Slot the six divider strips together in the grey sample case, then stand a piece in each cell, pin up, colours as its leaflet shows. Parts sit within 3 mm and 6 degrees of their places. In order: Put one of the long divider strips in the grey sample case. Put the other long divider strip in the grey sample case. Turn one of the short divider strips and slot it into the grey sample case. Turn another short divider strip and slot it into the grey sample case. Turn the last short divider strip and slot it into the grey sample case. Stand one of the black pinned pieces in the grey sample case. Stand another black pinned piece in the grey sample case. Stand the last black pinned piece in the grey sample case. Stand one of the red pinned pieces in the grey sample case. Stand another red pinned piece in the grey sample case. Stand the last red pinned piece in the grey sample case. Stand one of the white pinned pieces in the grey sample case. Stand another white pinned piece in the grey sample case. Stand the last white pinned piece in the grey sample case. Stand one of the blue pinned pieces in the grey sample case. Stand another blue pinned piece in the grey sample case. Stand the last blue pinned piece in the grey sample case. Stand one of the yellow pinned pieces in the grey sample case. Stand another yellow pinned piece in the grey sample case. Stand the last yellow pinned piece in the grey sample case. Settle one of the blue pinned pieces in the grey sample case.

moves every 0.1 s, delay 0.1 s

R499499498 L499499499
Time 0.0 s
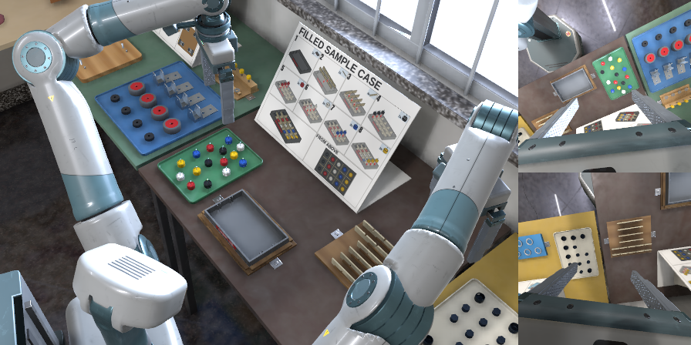C548 R591717413500600500467500594128e543674347 L477704493500600500466500594128e398659473

B499503502
B497511508
B493522517
B489532525
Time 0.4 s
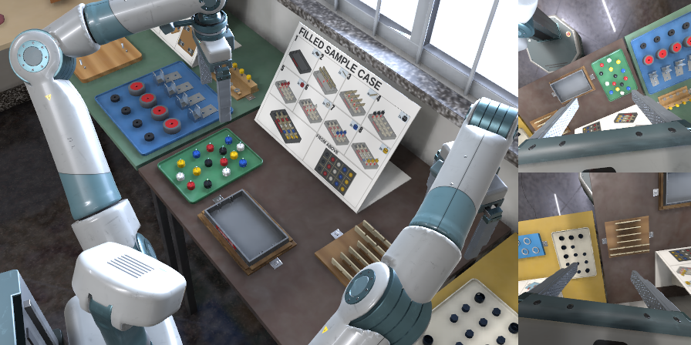C548 R589717416499600500465500594128e542675350 L474703495499600500465500594128e395659474

B485542533
B483551539
L499499499 B480557545
B478561548
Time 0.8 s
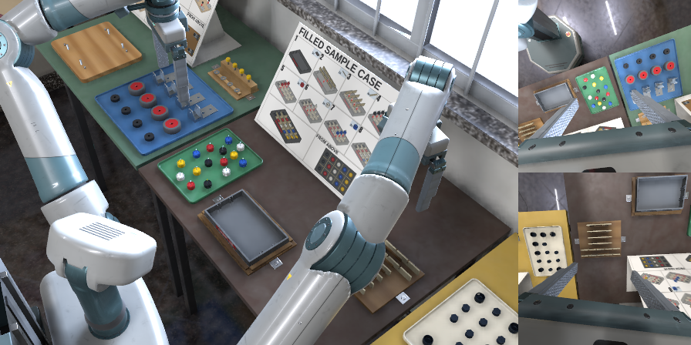C548 R568716447500600500456500590128e530674373 L446703514500600500456500590128e373660484

B477564551
B477566552
B477565551
B478562549
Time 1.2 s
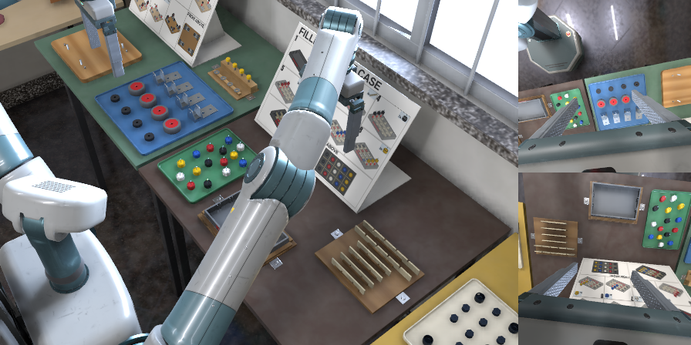C548 R533717487500600499443500582128e507674407 L402704535500600500443500582128e336659494

B480557545
B482550540
B485542533
B489533526
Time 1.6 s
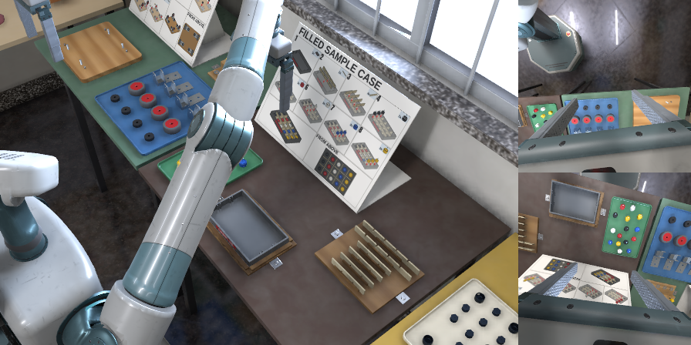C548 R499717516500600499434501575128e482674435 L363704547500600499433501575128e301659499

B493522518
B497511509
hold
hold
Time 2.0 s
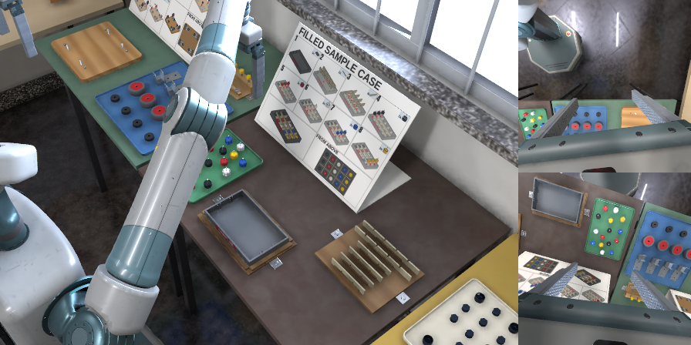C548 R487717525500600499430501572128e470675445 L349704551500600499430501572128e286659499

hold
hold
hold
hold
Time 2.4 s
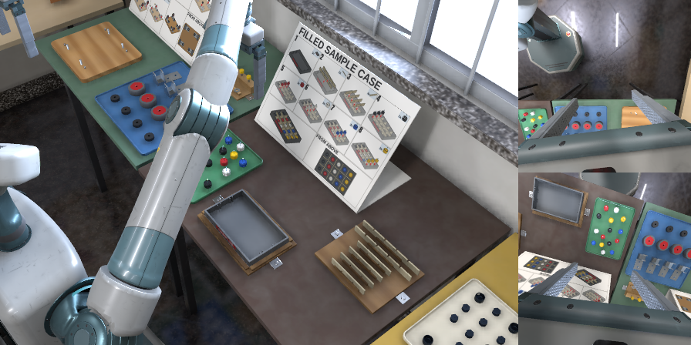C548 R487717525500600499430500572128e470675445 L350704551500600500430500572128e286659499

hold
R511499487500505500460
R522499476500511500460
R536499462500518500460
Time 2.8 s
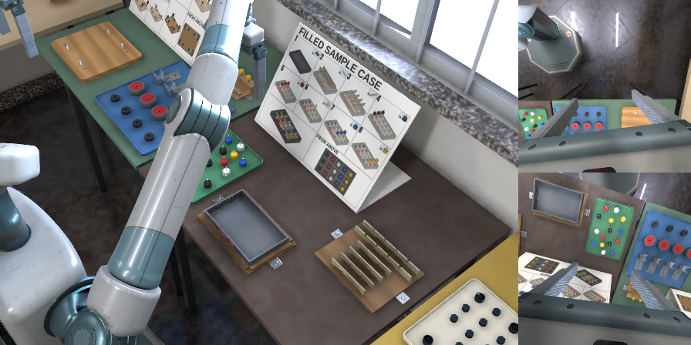C548 R488717524500600499432501574110e471674445 L350704551500600500430500572128e286659499

R545500453501522500460
R549500449501525500460
R550500448500525500460
R550500448500526500469
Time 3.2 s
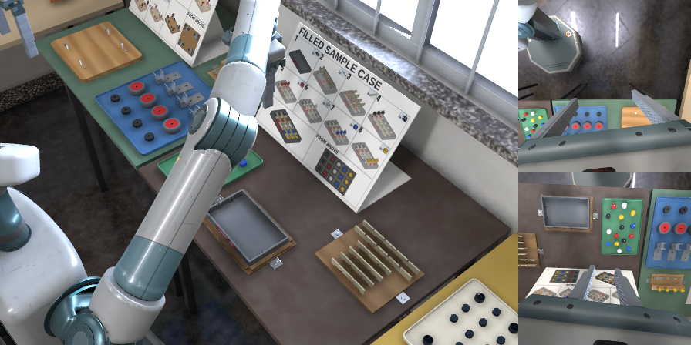C548 R503717509500600500453500588032e483667429 L350704550500600500430500572128e286659500

R551502448500525501500e536499455
R551503447500526500500e537503455
R551504447500525500500e534505457
R551506448500525500500e532507459
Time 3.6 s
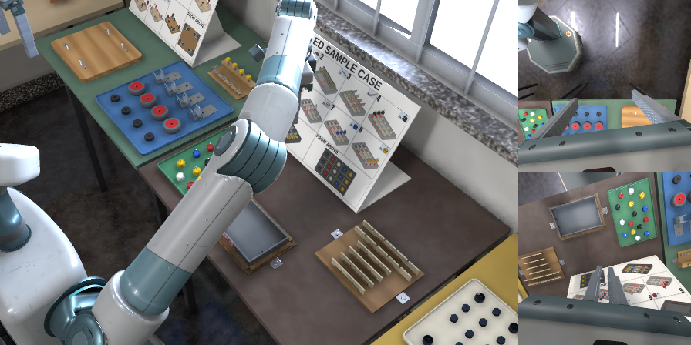C548 R520718491500600500481500598015e495665413 L350704550500600500430500572128e286660500

R550507448500525500500e530510460
R550509449500526500500e527511461
R550511449500526500500
R550514449500526500500e526516464
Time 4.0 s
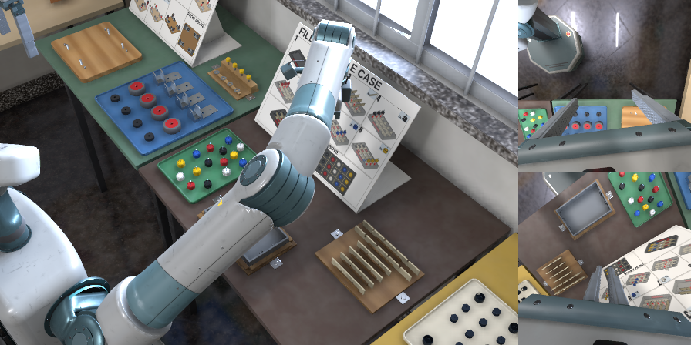C548 R539721472500600500515500599015e507668394 L350704550500600500430500572128e286660500

R549516449500525500500e525518465
R549521450499525500500e526523466
R548525451499525500500e524525467
R545531453500526500500
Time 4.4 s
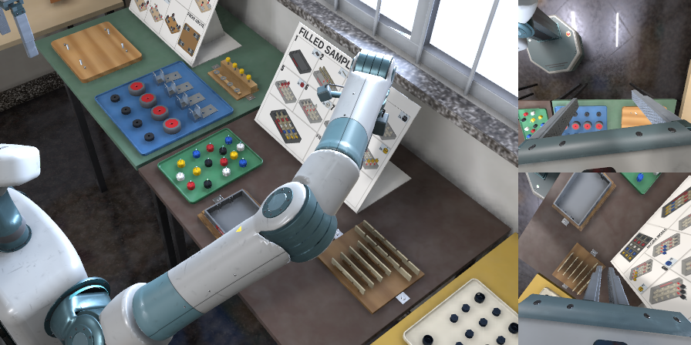C548 R553726458499600500539500592015e514672385 L350704550500600500430500572128e286660500

R543537456500526499500e522529469
R538544460500525499500e522531471
R534550465500525499500e521533474
R526553473500524500500e520536478
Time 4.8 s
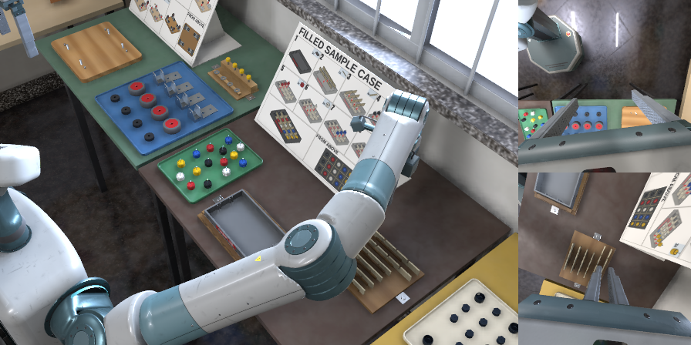C548 R567739444500600500565500576015e521682373 L350703550500600500430500572128e286660500

R519551480500521500500
R510539488500514500500
R504524494
R500511498
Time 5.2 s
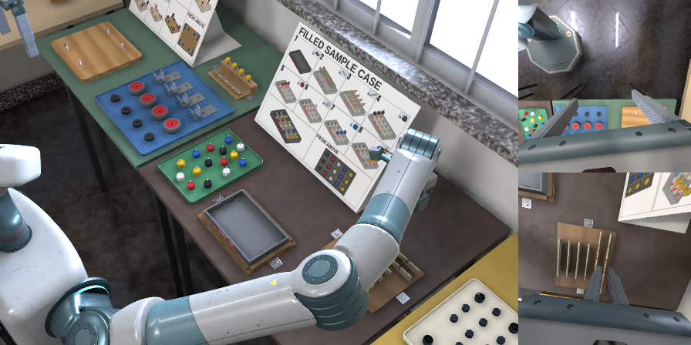C548 R574756437499600500580500560015e527692366 L350703550500600500430500572128e286660500

hold
R500501500
hold
hold
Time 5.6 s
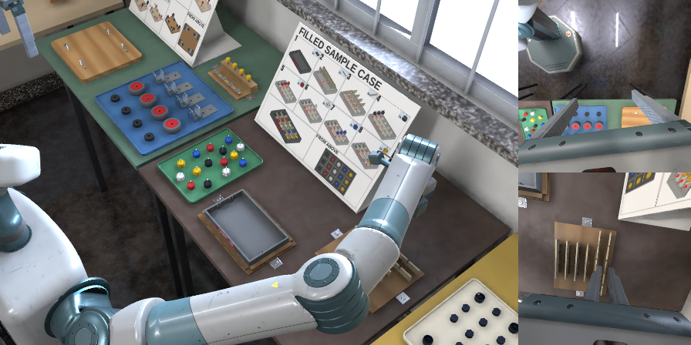C548 R574758437500600500580500559015e527694366 L350703550500600500430500572128e286660500

hold
hold
hold
R499498499
R498498499
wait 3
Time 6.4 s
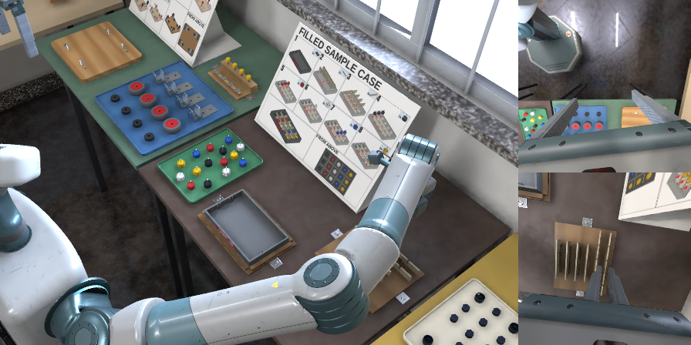C548 R573757437500600500580500559015e527693366 L350703550500600500430500572128e286660500

R500510500
R500520501
R499524501500501500500
R499519500
R499510500e504509499
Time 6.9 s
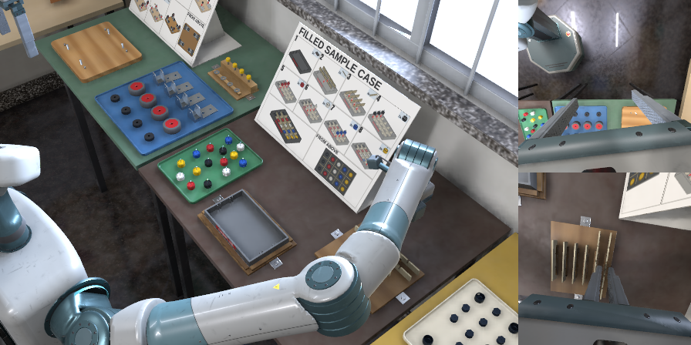C548 R574762437500600500581500559015e528696365 L350703550500600500430500572128e286660500

hold
hold
hold
hold
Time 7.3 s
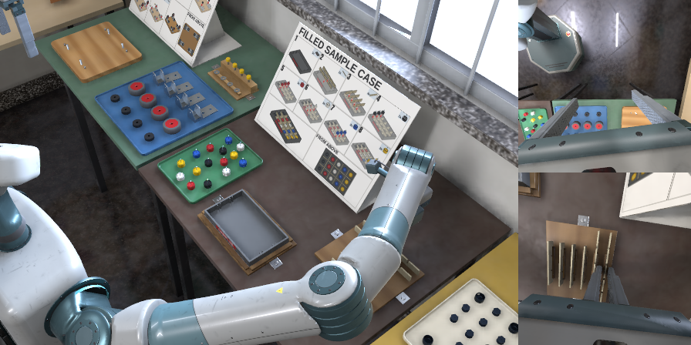C548 R573765438500600500581500559015e529698365 L350703550500600500430500572128e286659500

R499499499500500500485
hold
hold
R499499499
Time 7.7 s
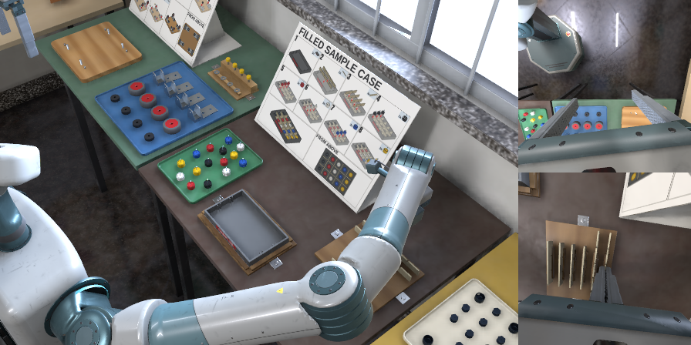C548 R574765438500600500581500559002e529698365 L350704550500600500430500572128e286659500

R499497499
R499488499500500500500
R497478499
R484472502
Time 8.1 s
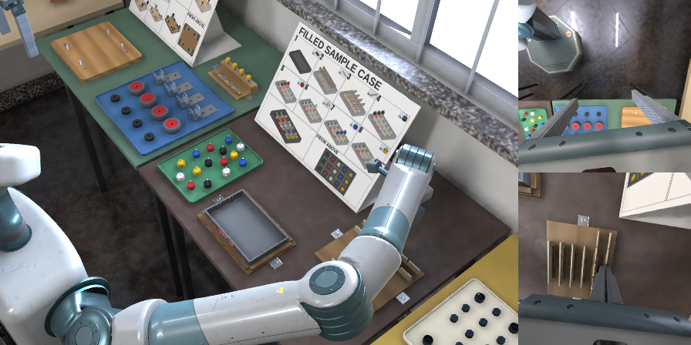C548 R574764438500600500581500559002e529697365 L350704550500600500430500572128e286659500

R470474506
R454479509
R445484512e492484494
R440488513e492484495
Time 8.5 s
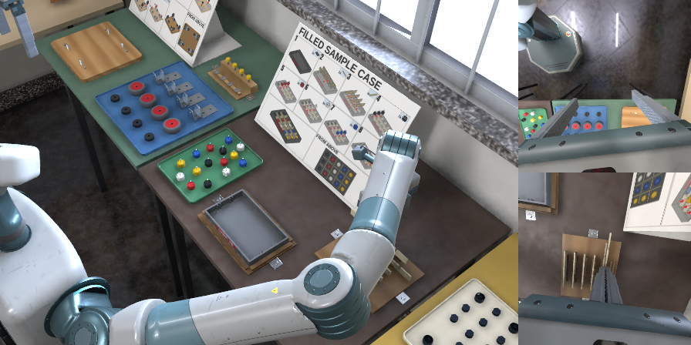C548 R563756440501600500581499559002e527693363 L350703550500600500430500572128e286659500

R438492513e492484498
R436494513
R436495513
R436497514
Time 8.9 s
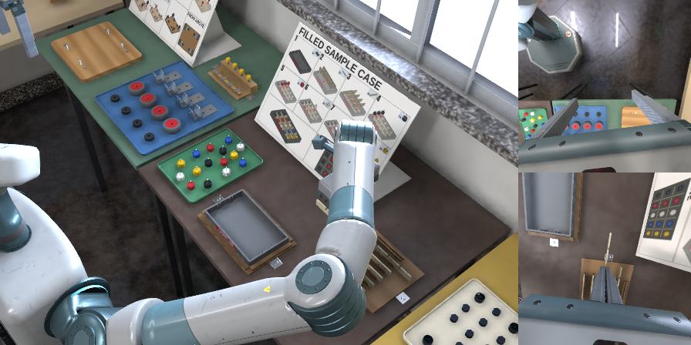C548 R543753445501600500581499559002e524687361 L350703550500600500430500572128e286659500

R436498514e492485511
R436500514
R436500513
R436501513
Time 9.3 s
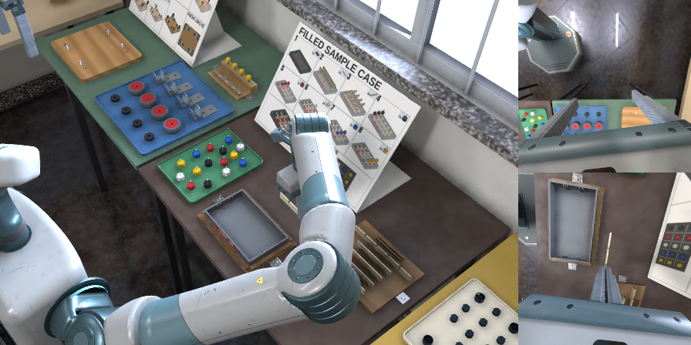C548 R519753450501600500581499559002e521681365 L350704550500600500430500572128e286660500

R438504513e490485522
R442507512e490485524
R448510511e491488523
R465511507
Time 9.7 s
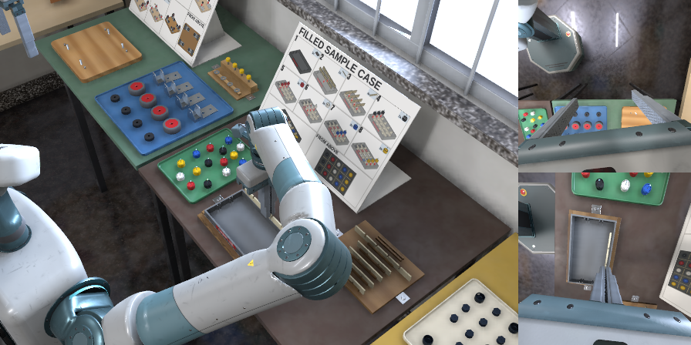C548 R502754454501600500581499559002e518677371 L350704550500600500430500572128e286660500

R482511503
R495507500
hold
R500501499
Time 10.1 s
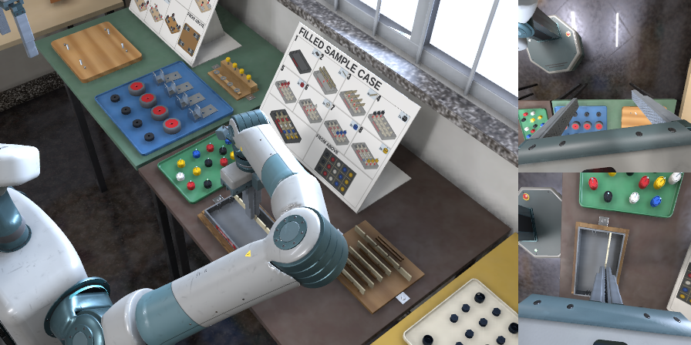C548 R495758456500600500581500559002e517676375 L350704551500600500430500572128e286660500

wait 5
R501499498
hold
hold
R500500499
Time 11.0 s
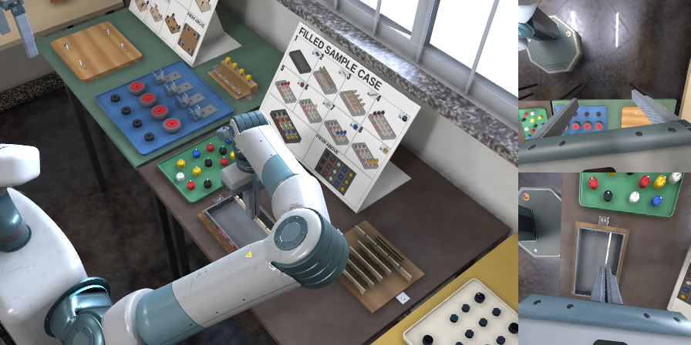C548 R495758456500600500581500559002e518676375 L350704551500600500430500572128e286660500

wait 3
R500499499
hold
hold
R499501498498500499500
R499503498497500498500
R498505498497500498500
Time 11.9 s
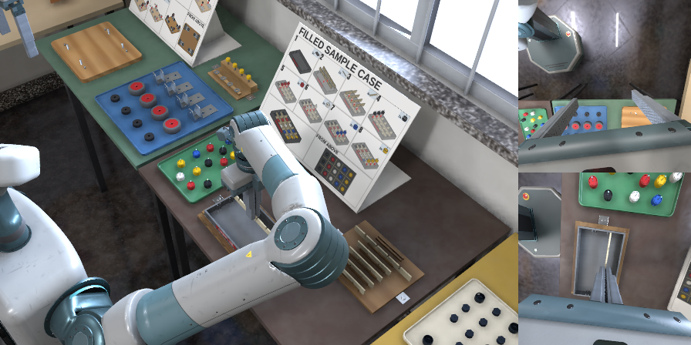C548 R495758455501600499581500559002e518676375 L350704550500600500430500572128e286660500

R499506499
R499504500
R499503500
R499503500502500501500
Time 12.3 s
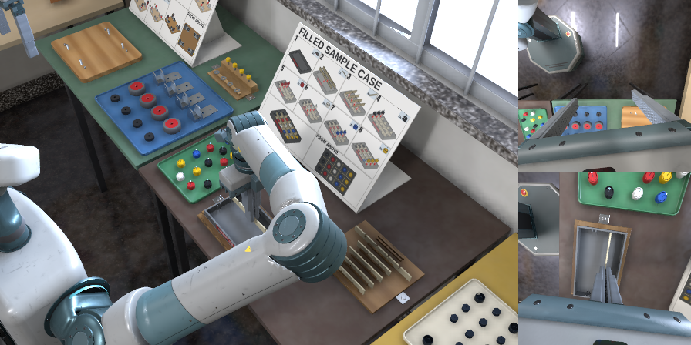C548 R495760456502600497581500559002e517676378 L350704551500600500430500572128e286660500

R499504500503500502500
R500507499503500502500
R500509498
R500510498501500501500
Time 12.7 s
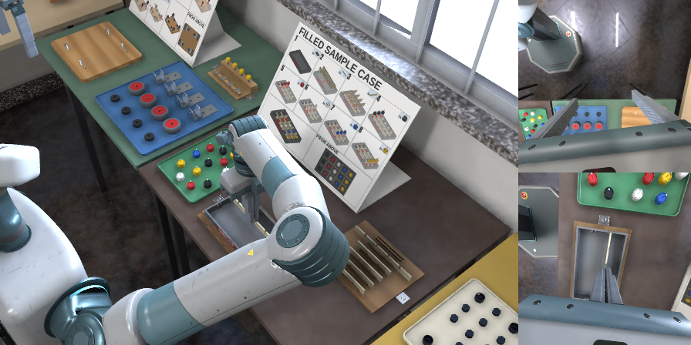C548 R495762456500600499581500559002e518677376 L350704550500600500430500572128e286660500

R500508499
R500505499
hold
hold
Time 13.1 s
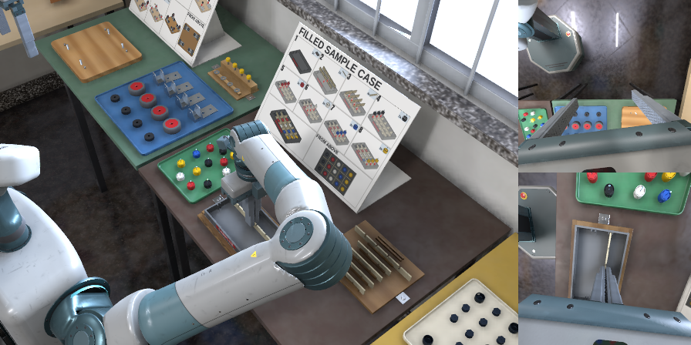C548 R495765456500600500581500559002e519679376 L350704551500600500430500572128e286660500

hold
R500500499500500500513
hold
hold
hold
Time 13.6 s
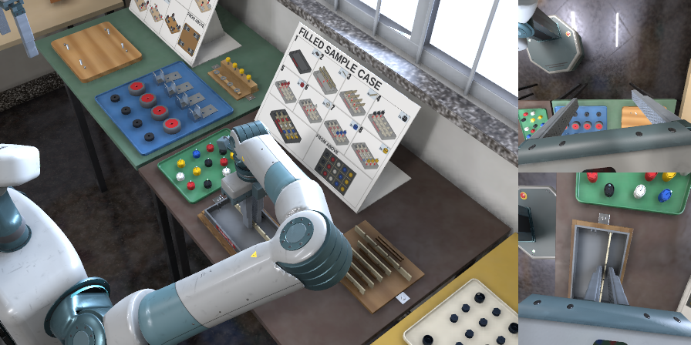C548 R495765456500600500581500559015e520679376 L350704551500600500430500572128e286660500

R500495499
R500486499e496493498
R508479496e496492491
R523476492
R541478486
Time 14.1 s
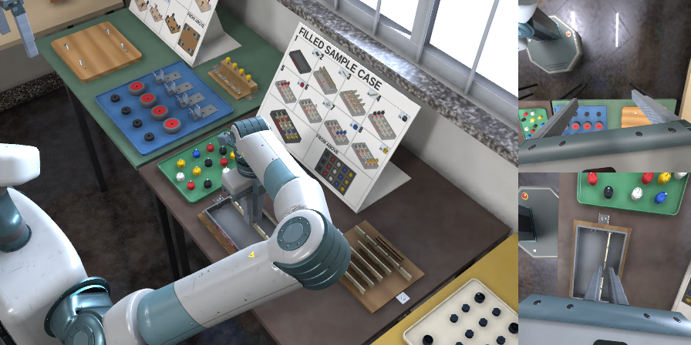C548 R496761455500600500581500559015e519678375 L350704551500600500430500572128e286660500

R556483482
R564488480e509515472
R567492479e509515475
R567494479e508515479
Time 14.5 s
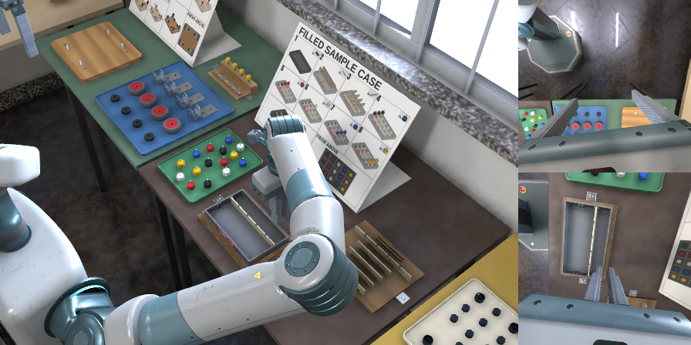C548 R514755450499600500581501559015e521681366 L350704550500600500430500572128e286660500

R567496479e508516482
R568498479e507515487
R568499479
R568501479
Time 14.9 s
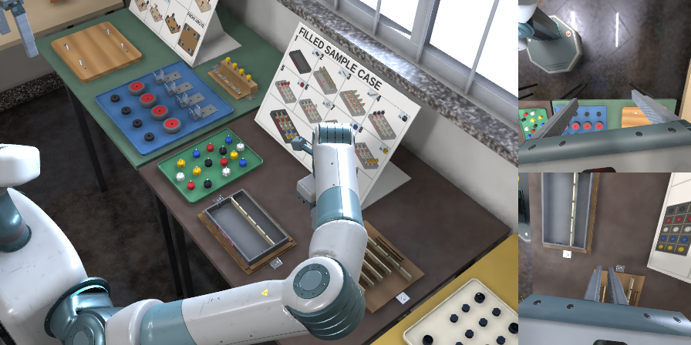C548 R539754442498600500581501559015e524687358 L350704550500600500430500572128e286660500

R568503479
R565506480
R561509482e506513505
R547510486
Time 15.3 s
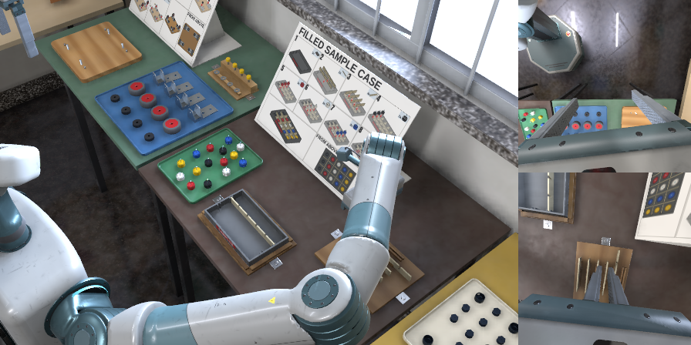C548 R559755436498600500581501559015e526692358 L350703550500600500430500572128e286660500

R528510492
R511508497
R502505499
R500503499
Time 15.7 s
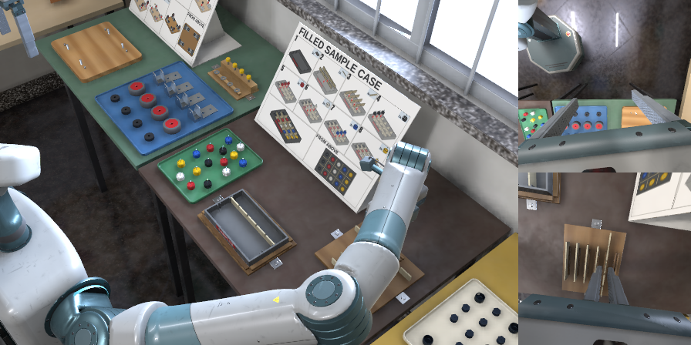C548 R568759433499600500581501559015e527695359 L350703550500600500430500572128e286660500

hold
hold
hold
R499499500
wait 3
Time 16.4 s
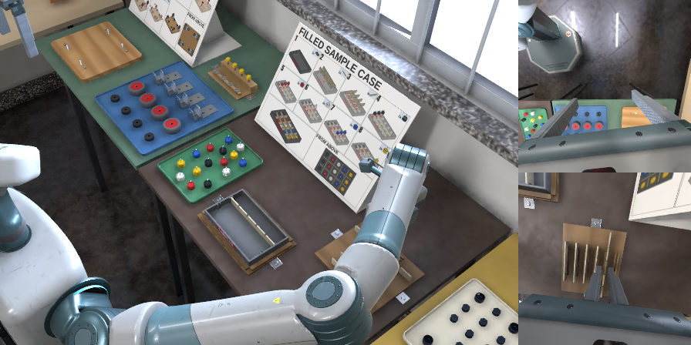C548 R568760433499600500581500559015e528695359 L350703550500600500430500572128e286660500

R499499500
R498498500
hold
hold
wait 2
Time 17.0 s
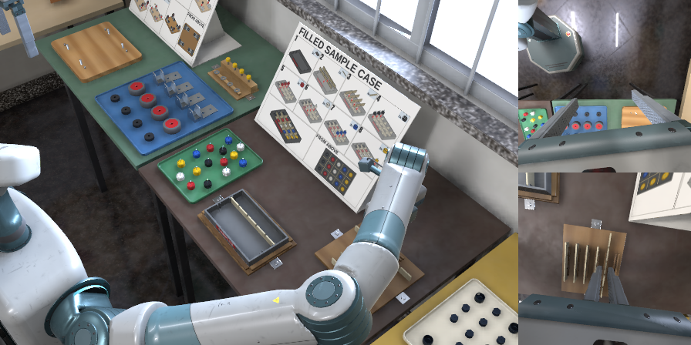C548 R568759433499600500581500559015e528695359 L350703550500600500430500572128e286659500

R500507500
R500515501500499499500
R500518501
R500515500
R500508499
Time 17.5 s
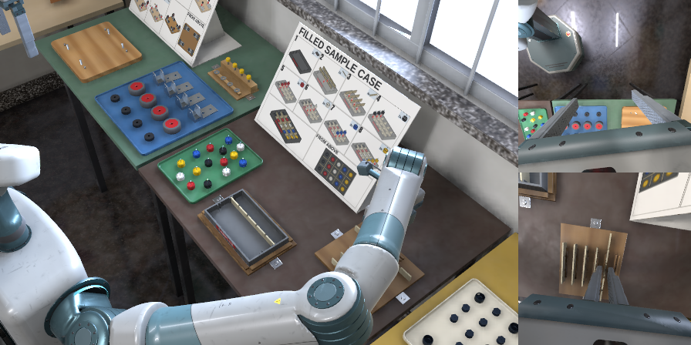C548 R568763434500600500580500559015e528697359 L350703550500600500430500572128e286660500

hold
hold
hold
R499499500500500500485
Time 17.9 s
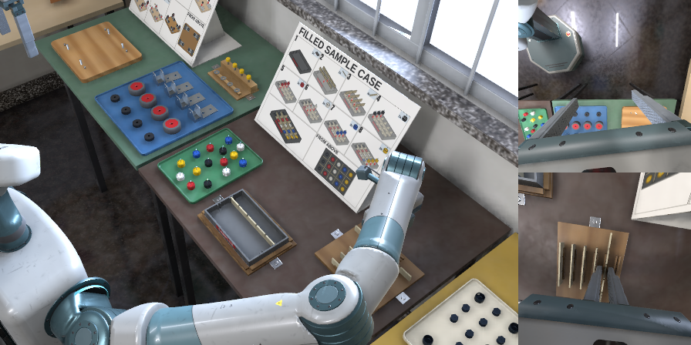C548 R568765434500600500580500560015e529698358 L350703550500600500430500572128e286660500

hold
hold
hold
R499497499
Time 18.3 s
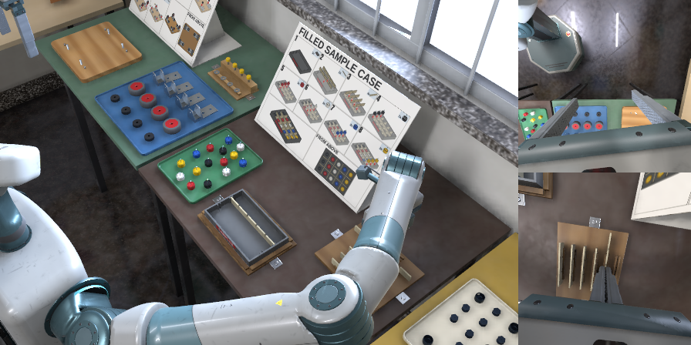C548 R568765434500600500580500559002e529698359 L350703550500600500430500572128e286660500

R499488499
R497479499
R484473502
R469474505e493484497
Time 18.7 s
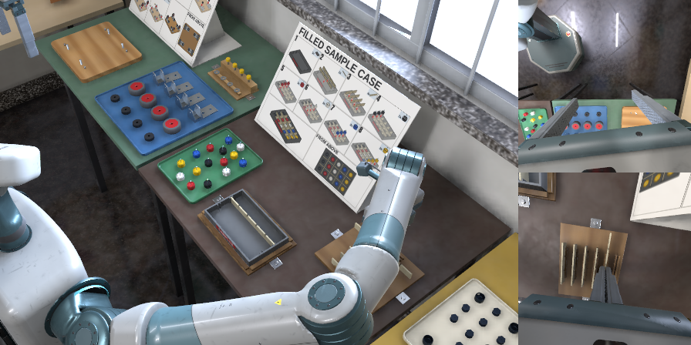C548 R567760434500600500580500560002e528696358 L350703550500600500430500572128e286660500

R453479508e492482495
R443484510e492483495
R438489511e492485497
R436491512e493486499
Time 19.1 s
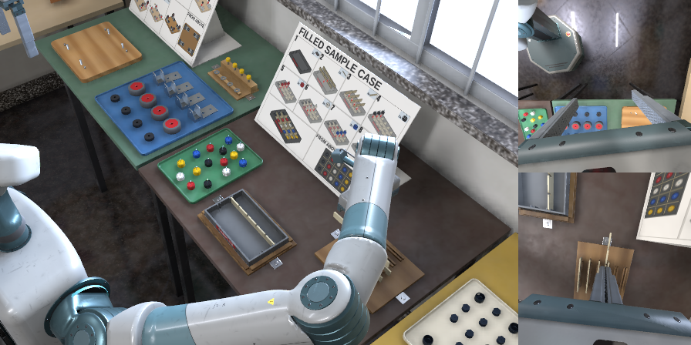C548 R550754437501600500580499560002e525690356 L350704550500600500430500572128e286659500

R435494512e493486502
R434495512e493486505
R434497512e493486508
R434498512e493485512
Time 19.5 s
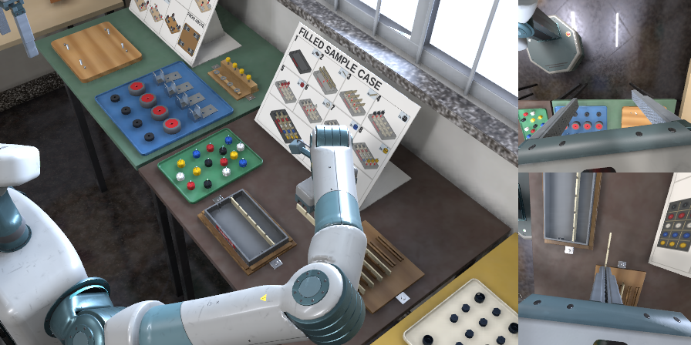C548 R529753442501600500580499560002e522685357 L350704550500600500430500572128e286660500

R434499512e492484515
R434500512e491483518
R434502512e490483522
R435504511e490482525
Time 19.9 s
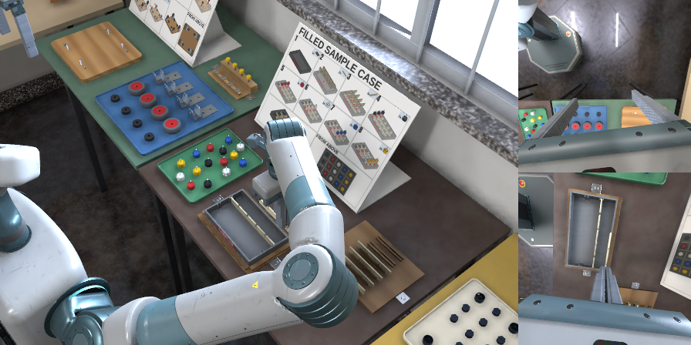C548 R510753446501600500580499560002e520680361 L350704550500600500430500572128e286660500

R439507511e490484526
R447509509e491487526
R464511506e495494519
R482511503e499499511
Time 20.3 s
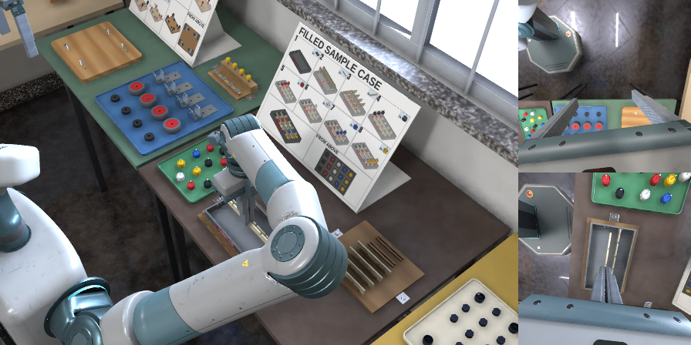C548 R490755449501600499580499560002e516674369 L350704551500600500430500572128e286660500

hold
R499504499
hold
hold
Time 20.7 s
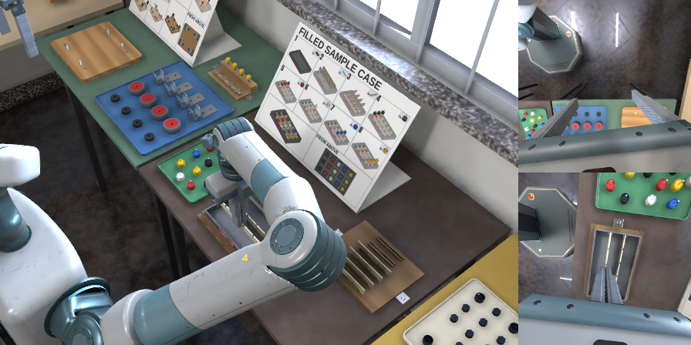C548 R488758450500600500580500560002e516674372 L350704550500600500430500572128e286660500

hold
hold
hold
hold
R501499499
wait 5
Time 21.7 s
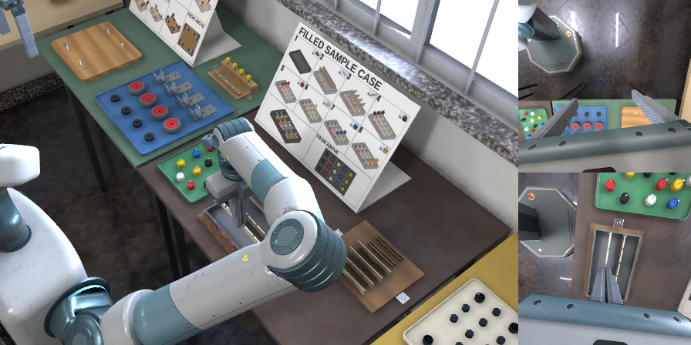C548 R488758450500600500580500560002e516674372 L350704550500600500430500572128e286660500

hold
R500502499499501499500
R500504499497501498500
R500506499
R499506500
R499505500
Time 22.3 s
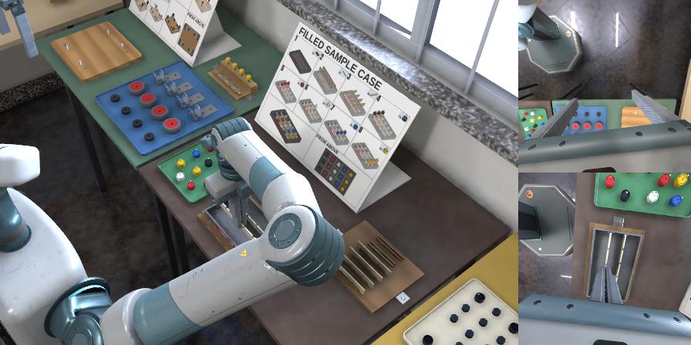C548 R488759450502600497581500559002e516673374 L350704551500600500430500572128e286660500

R498503500
R499503500501500501500
R499504500503500502500
R500507499
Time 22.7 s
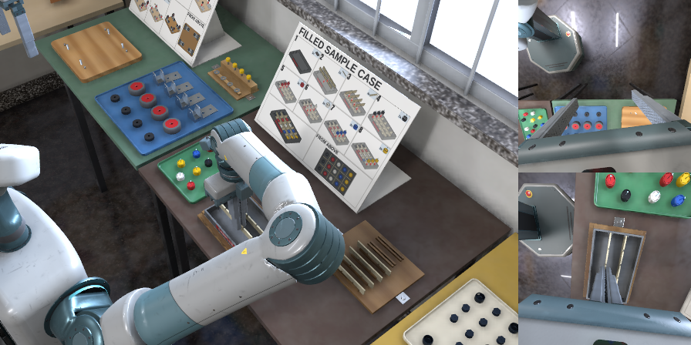C548 R487761451502600497581500559002e516674375 L350704551500600500430500572128e286660500

R501509498503500502500
R501510498
R500509499
hold
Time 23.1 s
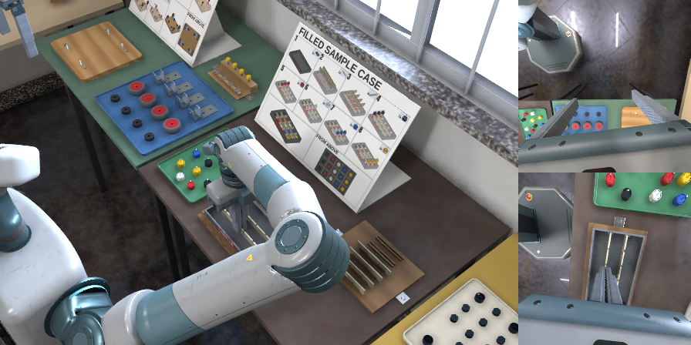C548 R488764450500600500581500559002e518676373 L350704550500600500430500572128e286660500

hold
R500501499
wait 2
R500501499500500500513
hold
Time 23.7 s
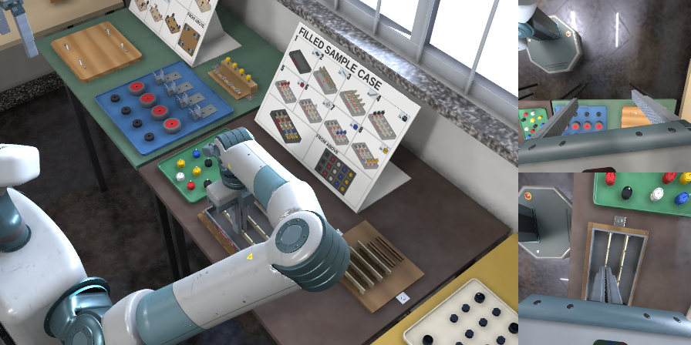C548 R488765450500600500581500559002e518677374 L350704550500600500430500572128e286660500

hold
hold
R500494499
R500486499
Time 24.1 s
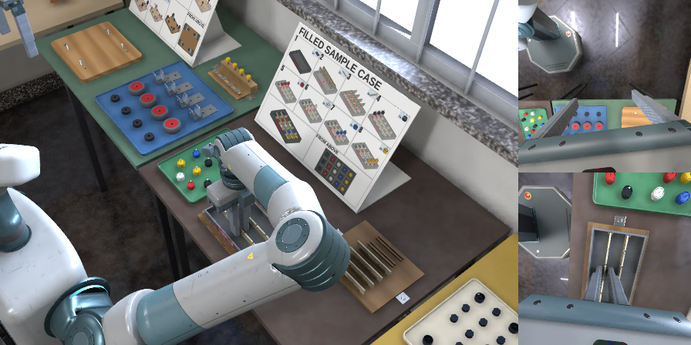C548 R488765450500600499581500559015e518677374 L350704551500600500430500572128e286660500

R509479497
R524476493e501499480
R542477488e505506471
R556482483e508512467
